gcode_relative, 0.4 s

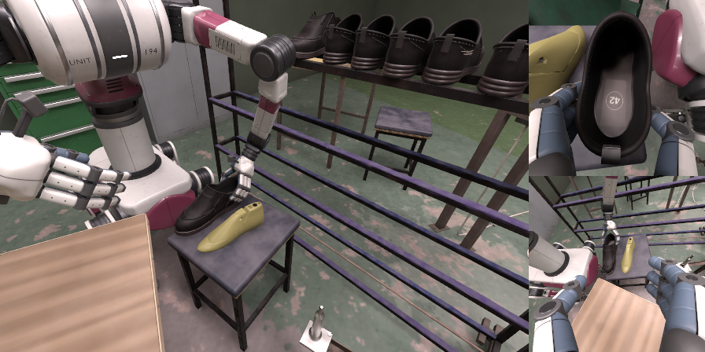R 559 -181 879, -24 75 -62, 97 17 -16, 90, tips 0 -55 145, 23 53 147, 0 53 147, -23 53 147. L 382 191 515, 1 -71 -71, -100 -1 0, 67, tips 0 39 145, 23 -46 147, 0 -46 147, -23 -42 147. Camera 1006 -220 1120, -58 56 -59, 70 72 -1

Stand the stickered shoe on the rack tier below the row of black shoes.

T1 G91 G1 X0.0 Y0.0 Z0.0 A0.0 B0.0 C0.0 S91.1
T2 G91 G1 X0.0 Y0.1 Z5.2 A0.0 B0.0 C0.0 S47.5
T2 M100 (thumb) 0.0 -2.4 -1.6
T2 M100 (index) 0.0 4.7 -1.0
T2 M100 (middle) 0.0 5.7 -1.2
T2 M100 (ring) 0.0 4.7 -1.1
